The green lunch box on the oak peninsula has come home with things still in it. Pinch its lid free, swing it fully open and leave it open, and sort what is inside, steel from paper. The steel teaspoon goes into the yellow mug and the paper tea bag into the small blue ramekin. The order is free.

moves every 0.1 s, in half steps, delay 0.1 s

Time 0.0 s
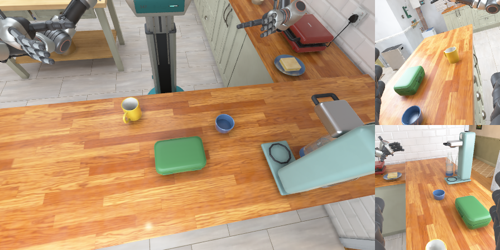C560 R408583369599507492492496400126t500425645i523574647m500574647r477574647e352631438 L573603432411507456463544582126t500576645i523426647m500426647r477426647e624583541

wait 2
B508500506
B522500517
B537500528
B548499535
B552497538
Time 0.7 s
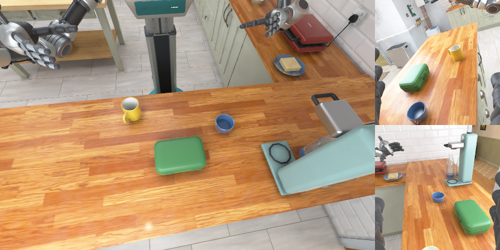C560 R420582356600507498498496400126t500425645i523574647m500574647r477574647e362631416 L581602429414507450458544579126t500576645i523426647m500426647r477426647e625583539

B549496536
B539496530
B525497520
hold
hold
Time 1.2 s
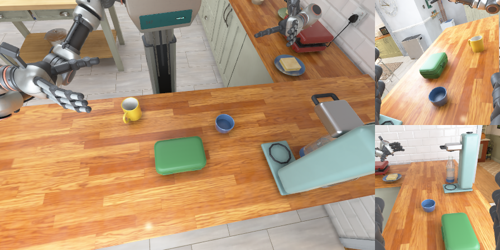C560 R442583329599507509509497400126t500425645i523574647m500574647r477574647e375631388 L594603418419507441449543575126t500576645i523426647m500426647r477426647e625583536

hold
hold
hold
hold
hold
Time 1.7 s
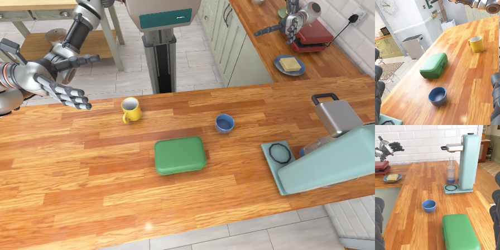C560 R442583330599507508509496400126t500425645i523574647m500574647r477574647e375631389 L594603420419507441449544574126t500576645i523426647m500426647r477426647e625583536

hold
hold
hold
hold
hold
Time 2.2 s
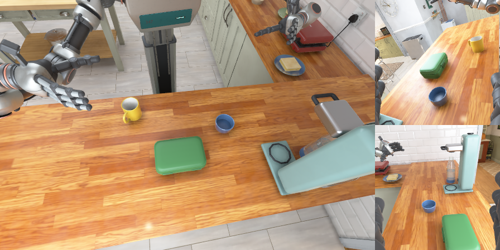C560 R442582330599507508509496400126t500425645i523574647m500574647r477574647e375631389 L594602420419507441449544574126t500576645i523426647m500426647r477426647e625583536

hold
hold
hold
hold
Ri500504498r500504498
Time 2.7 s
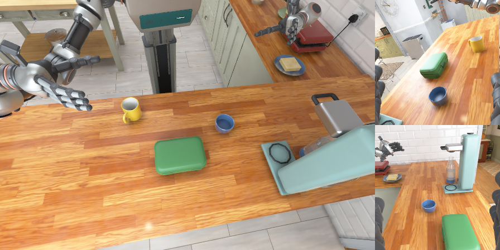C560 R442583330599507508509496400126t500425645i523574647m500574647r477574647e375631389 L594603420419507441449544574126t500576645i523426647m500426647r477426647e625583536

Ri500513494r500513494
Ri500518490r500518490
Ri500524485r500524485
Ri500516489r500516489
Ri500511491r500511491
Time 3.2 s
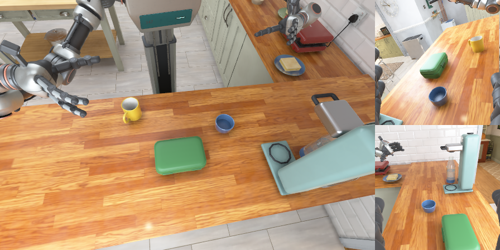C560 R442583330599507508509496400126t500425645i523596635m500574647r477596635e375631389 L594603420419507441449544574126t500576645i523426647m500426647r477426647e625583536

hold
hold
hold
Ri500501500r500501500
R504506498500502502500t500505500m500495500 L492500495491502491500
R510516497501504506500t500511500m500490500 L477500486470506471500
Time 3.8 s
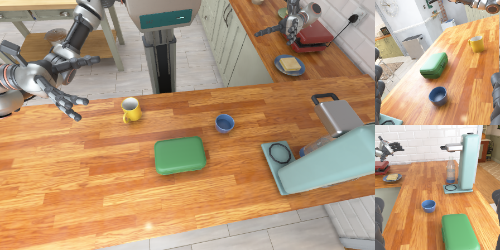C560 R442583330599507508509496400126t500425645i523604628m500573647r477604628e375632389 L594603420419507441450545574126t500576645i523426647m500426647r477426647e626584536

R516528495503506510500t500511500m500489500 L464500477456508456500
R521536494505508512500t500510499m500489499 L456502470448510449500
R523540492505510514500t500508499m500489499 L451500464444514447500
R527546490505510516500t500507500m500489500 L445502459440516445500
R531552491504512518500t500506500m500488500 L441504457438518445500
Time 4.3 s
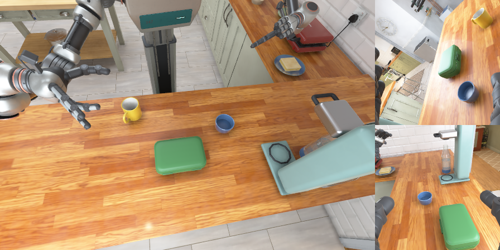C560 R447592328598518502502501400099t500439645i523603629m500556646r477603629e373633391 L582603412419516444487588545126t500576645i523426647m500426647r477426647e628593527

R531552491504512520500t500506500m500487500 L440506453437520442500
R527552490506512521500t500507500m500489500 L438508447435524440500
R527552492506512519500t500508500m500495500 L435510442433526438500
R525552492506512519500t500509500m500497500 L433514438431528438500e496544403
R523550494504512520500t500509500 L433516434429532440500e491538399
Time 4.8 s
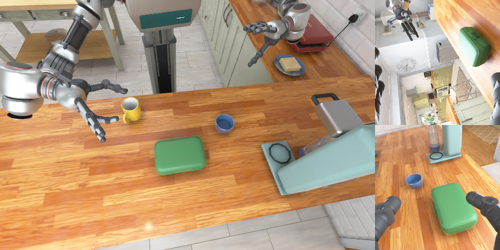C560 R455606326594535493491505401077t500447645i523603629m500542647r477603629e372633392 L566605399419527448539591487126t500576645i523426647m500426647r477426647e629606510

R523550494504514520500t500502500 L434518432429536440500
R520550496506514519500t500503500i500499501m500489499r500499501 L436522430429538438500
R518550498506512519500t500499499i500499500m500499500r500499500 L438524428429540438500
R516550499504512520500t500504499 L438526426431542440500
R516548501504512520500t500504500 L440530425431546442500
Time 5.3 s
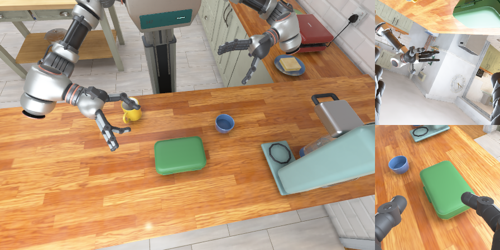C560 R461622324583554484476508403065t500453645i523601631m500536646r477601631e371632391 L546612378422541454557517419126t500576645i523426647m500426647r477426647e621617474

R514546501506512519500t500501500m500501500 L444534427431548444500
R514546503506512519500t500503500m500501500 L448538427432548446500
R511544507504512520500m500501500 L452540428434550448500
R509542509504512520500i500506494r500506494 L458542432438550451500
R507542509506512519500 L461544434440550453500
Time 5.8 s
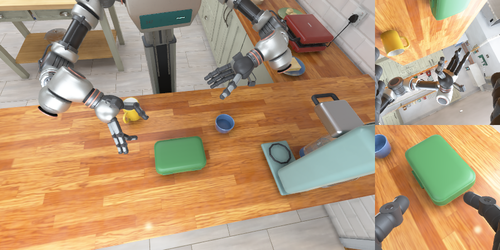C560 R465635325569569478464507407065t500457645i523598633m500539646r477598633e372631390 L531622357425553460503442418126t500576645i523426647m500426647r477426647e606620450

R507542511506512519500t500501500 L465544437442552455500
R507544511506512521500i500504496r500504496e515502493 L471548439443552457500
R509544511506512521500 L475548442447550459500
R509544511504512518500 L480548448451548462500
R509546507505510516500 L484548452459542468500
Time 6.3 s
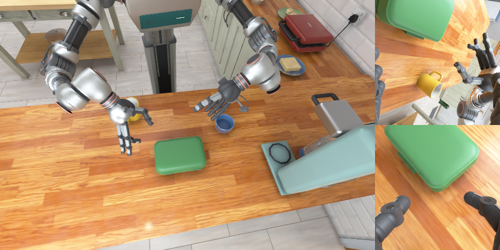C560 R466648328552582476452505412064t500458645i523599633m500540646r477599633e375631388 L522635340430563466443422472126t500576645i523426647m500426647r477426647e590620434

R512550503503506512500 L488548457468532475500
R512550499501502506500i500504496r500504496 L493544463479522484500
R510546497502502504500 L497542468491510493500
R508540497 L496540472
R508534497 L498536476
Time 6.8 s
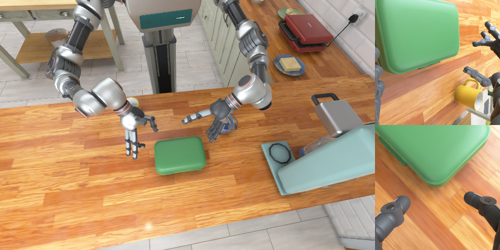C560 R469660328544586475448502415064t500458645i523598633m500540646r477598633e378634388 L519647330433567468429430504126t500576645i523426647m500426647r477426647e580620428

R506524497i500504496r500504496 L499524484
L501510492
L500502498
hold
R500500500i500506494r500506494
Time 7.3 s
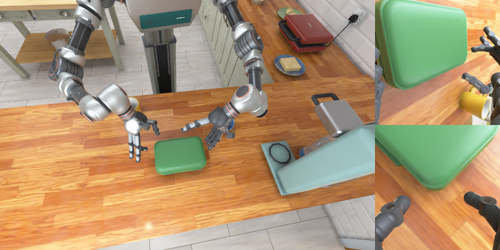C560 R470666327544587475448502415064t500458645i523598633m500540646r477598633e379635389 L519652327433567468429430503126t500576645i523426647m500426647r477426647e576621426

hold
R504506498i500504496r500504496 L498508500
R510518497500504500500i500504496r500504496 L496522500
R514528495500506500500 L496532500
R518534496500506500500i500504496r500504496 L496538500
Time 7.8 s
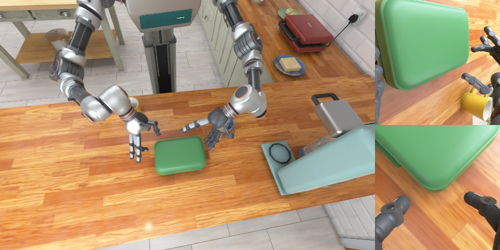C560 R471667327543587475447502416064t500458645i523598633m500540646r477598633e380636389 L518654327433567467429430503126t500576645i523426647m500426647r477426647e575622426

R518534496500506500500 L492540499
R518528496 L490534499
R518520498500502500500 L488524499
R516508501i500504496r500504496 L488512499
R514500503500504500500e514510501 L488504497
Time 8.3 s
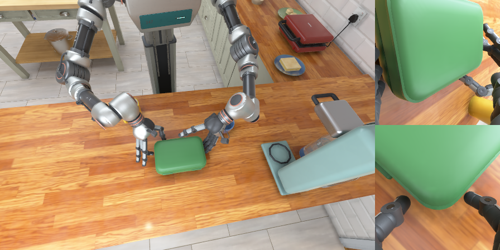C560 R476675326542587473443503418064t500458645i523598633m500540646r477598633e385639389 L516664326433567468429430503126t500576645i523426647m500426647r477426647e572626427

R520500506500512500500e516510501 L488500497
R525500510500516500500 L486500499
R527500510500516500500i500506494m500495500r500506494 L482500498i500502501
R529500511500516500500m500490500 L480500496i500504502m500504502r500504502
R533500513500514498500i500504496m500485501r500504496 L478502496i500506502m500506502
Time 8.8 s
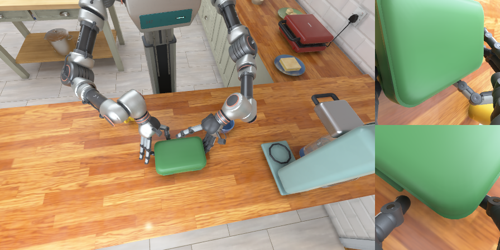C560 R481676327538587468432502426077t500458645i523598633m500553646r477598633e390641389 L514664326434568467428431503126t500576645i523421644m500421644r477421645e570625426

R533500513500512498500i500504496m500479501r500504496 L478502498i500508503m500509503r500508503
R531498511500510498500m500472501 L476502498i500511504m500511504r500510504
R529498509500504498500i500504496m500465500r500504496 L476502498i500513505m500513506r500512505
Rm500459500 Li500515506m500516507r500515506
Rm500454499 Li500517507m500518508r500517507
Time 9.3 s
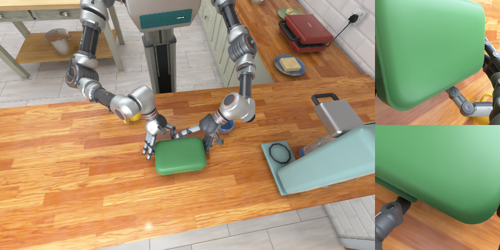C560 R485676329533587463423502436088t500458645i523598633m500564644r477598633e393642388 L512664325436570467426433502126t500576645i523418642m500417642r477418643e570625425

R518498506498494498500m500449497 Li500519508m500520508r500519507
Ri500504496m500446495r500504496 Li500520508m500521508r500520507
Rm500442493 Li500521508m500523509r500521508
Rm500440491 Li500522508m500524509r500522508
Rm500440490 Li500523508m500525509r500523508
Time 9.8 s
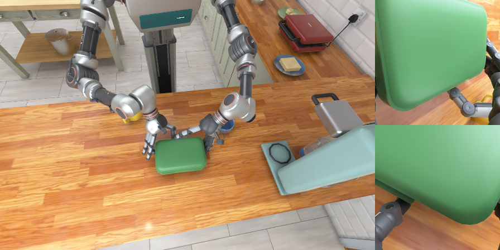C560 R485676329532587462422501437083t500458645i523598633m500559645r477598633e393642388 L513665325437570467425434501126t500576645i523420644m500419643r477419643e570624425

Ri500504496r500504496 Li500524508m500526509r500524508
Li500525508m500527509r500525508
Li500526508m500529509r500527509
Li500526508m500529509r500527509
R523498508i500504496r500504496 Li500526508m500530508r500528508
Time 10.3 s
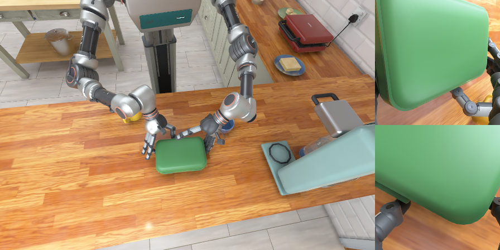C560 R484676329532587462422501438080t500458645i523598633m500556645r477598633e393642388 L514665325438571467424434501126t500576645i523422645m500421645r477422645e570624425

Li500527508m500530508r500528508
Lm500531508r500528508
Li500526507r500528508
Ri500504496r500504496 Lm500530507
Li500526507m500530507r500528507
Lm500531507
Lr500528507
Ri500504497r500504497 Li500525506
Lm500530507
hold
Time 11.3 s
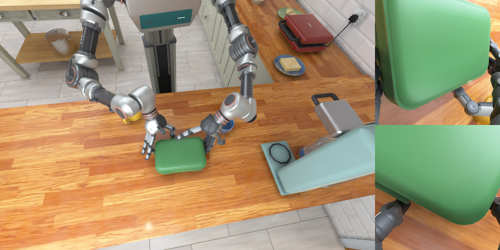C560 R484676328531587462422501438081t500458645i523598633m500556645r477598633e393642388 L514665325438571467424435501126t500576645i523426647m500425646r477426647e570624425

R533498509500494496500i500504496r500504496 L460496501
R541500510500498496500 L456498500m500530507
R547502512500500496500i500504497r500504497 L454498500
R549502512500500496500i500502498r500502498 L452500500
R543500510501496490500i500504497r500504497 L452500500m500531508r500528507
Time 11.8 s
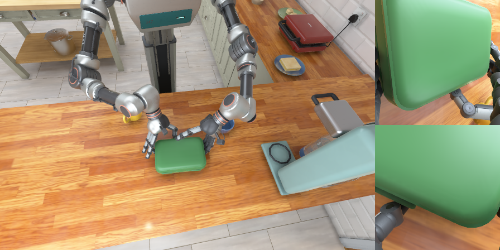C560 R486676329528587459417501444089t500458645i523601631m500564644r477601631e396643388 L514665325439572466424436501126t500576645i523426647m500425646r477425646e570624425

R535496509501490484500
R529490509504488478500t500504500i500500499m500464504r500500499 Li500525506m500532508
R527488508504488474500t500514498i500497503m500462504r500497503 Lr500529507
R524486506502488472500t500522496i500495505m500448502r500495505
R520484504503490470500t500520496i500493505m500439504r500494505 Li500523505m500531506
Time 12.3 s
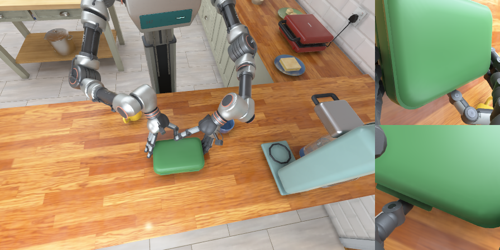C560 R488674329540582460417514445098t500466644i523600631m500582639r477599633e393645391 L512665324439572466424435501126t500575645i523429648m500428648r477430648e569624424

R520486506504490472500i500492507m500437505r500493506e490520519 Li500521505m500529506r500524505
R520488506504490474500i500491507r500494504 Li500520504m500528505r500521504
R522494506504492478500i500492506r500495503 Li500518504m500526505r500518503
Rr500496503 Li500517504r500516503
Rr500494504 Li500515504m500524505r500513503
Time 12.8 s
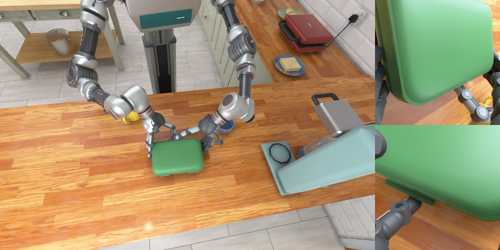C560 R487672329550577460420523444093t500472644i523595635m500582638r477590639e389648394 L512665325438571466424435502126t500576645i523431648m500430648r477435649e569624425

Li500515504m500523505r500512503
R526498504r500499501 Li500514504m500523505r500510503
R526500502505496486500i500493505r500500499 L464506503i500514504m500522505r500509503
R528500500508498481500 L464510503i500513504m500522505r500508503
R528500500508498477500 L464512501m500523506r500507503
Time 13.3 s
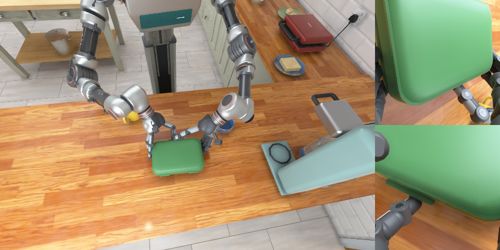C560 R487672329551576460420525445092t500472644i523594636m500582638r477585642e389648394 L512666325438571466424435502126t500575645i523427647m500426646r477432649e568624425

R526498500506498474500r500495502 L464512501r500506502
R522496500506498472500r500493503 Lr500506502
R520492500508496473500 Lm500528508r500505501
R522492500 Lr500503501
Li500519506m500529508r500502500
